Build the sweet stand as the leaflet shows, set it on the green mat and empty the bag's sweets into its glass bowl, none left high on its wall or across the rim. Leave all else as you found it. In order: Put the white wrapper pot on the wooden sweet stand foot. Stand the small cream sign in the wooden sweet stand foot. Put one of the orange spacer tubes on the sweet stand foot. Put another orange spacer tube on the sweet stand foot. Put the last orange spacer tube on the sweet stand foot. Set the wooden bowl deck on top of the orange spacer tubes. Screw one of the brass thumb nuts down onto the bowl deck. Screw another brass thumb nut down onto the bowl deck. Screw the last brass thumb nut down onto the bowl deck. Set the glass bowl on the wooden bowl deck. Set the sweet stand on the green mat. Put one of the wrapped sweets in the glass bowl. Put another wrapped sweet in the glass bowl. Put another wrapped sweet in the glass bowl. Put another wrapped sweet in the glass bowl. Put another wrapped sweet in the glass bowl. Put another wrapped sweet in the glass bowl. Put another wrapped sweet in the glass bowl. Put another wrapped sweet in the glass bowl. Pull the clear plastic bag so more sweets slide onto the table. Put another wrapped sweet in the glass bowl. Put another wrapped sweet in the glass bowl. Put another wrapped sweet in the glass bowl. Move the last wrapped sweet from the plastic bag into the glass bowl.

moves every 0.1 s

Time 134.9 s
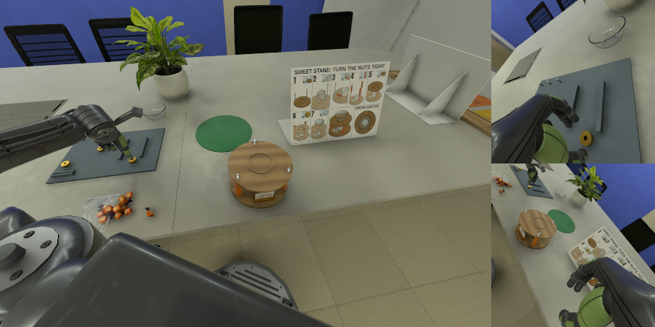C550 R608543300501600498436502577036t515521625i523572625m506573625r490540566l478539560e628532221 L387613358500600500573500432042t515482624i524425625m506425625r490460566l478461560e371552273 E520550

L500511500t500497500i500501500m500501500
L499522500t501492499i500503500m500503499r500500499l501499498
L499524500t500496500i500502500m500502500l501500499
L500519500t501491498i499504499m500504499r500499498l500499498
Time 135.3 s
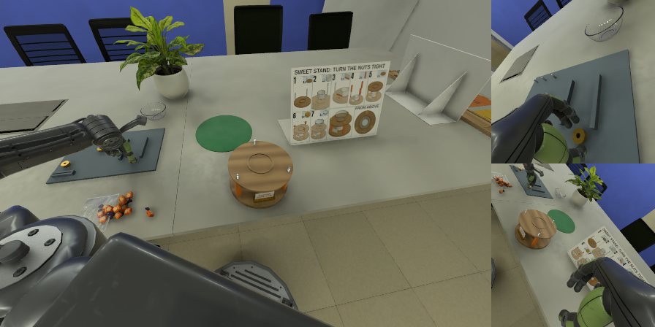C550 R608543300501600498436502577036t515521625i523572625m506573625r490540566l478539560e628532221 L387621358500600500573500432034t515477624i524427625m506427625r490460565l479461559e372552275 E520550

L500510499t500503501i500499500m500499501r500500501l500500501
L500502499i500499500
Lt499506501
hold
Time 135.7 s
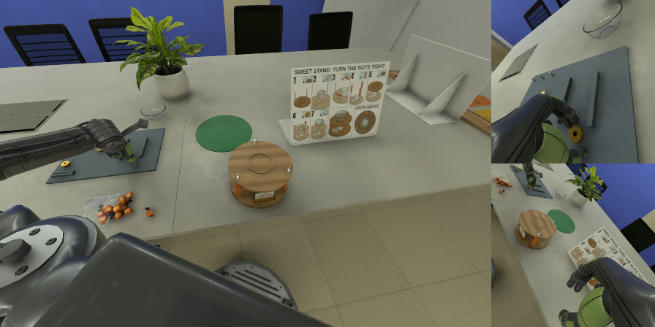C550 R608543300501600498436502577036t515521625i523572625m506573625r490540566l478539560e628532221 L386623358500600500573500432038t515479625i524427625m506427626r490460566l479461560e372552276 E520550

hold
hold
L500499500
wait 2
Lt500494500i500504500m500506500
hold
Li500504500m500506500
